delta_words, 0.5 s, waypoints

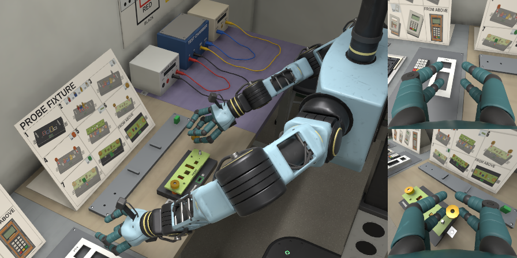R -3 966 1059, -84 52 -16, -19 -1 98, 13, tips 19 -17 129, 19 12 127, -19 19 131, -19 -18 130. L -209 969 698, -77 58 26, 33 0 95, 32, tips 19 24 131, 19 -24 131, -19 -24 131, -19 24 131. Base. Camera 1080, 0 67 74, 100 0 0

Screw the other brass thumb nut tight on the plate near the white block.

R right 16 down 23 near 23 tipaway 0 close 13t500516493i500479489m500466481r500534481 L right 0 open 1t500500500i500500500m500501500r500500500 B500500500
